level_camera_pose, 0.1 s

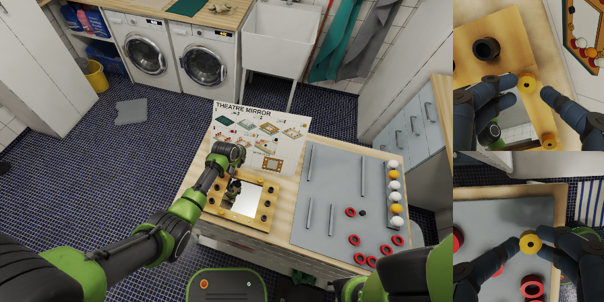R 659 913 73, -2 100 -3, -27 -3 -96, 15, tips 0 -16 144, 12 16 146, -12 15 146. L 40 896 478, 0 100 0, 67 0 74, 24, tips 0 21 145, 12 -20 147, -12 -20 146. Base. Head 0 57. Camera 967, 0 84 54, 100 0 0
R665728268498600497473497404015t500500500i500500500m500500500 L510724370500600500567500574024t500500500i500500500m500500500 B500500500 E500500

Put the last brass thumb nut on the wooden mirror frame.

R655722271492599494490493401000t500510497i500490496m500491497 L510724370500600500567500574025i500501500
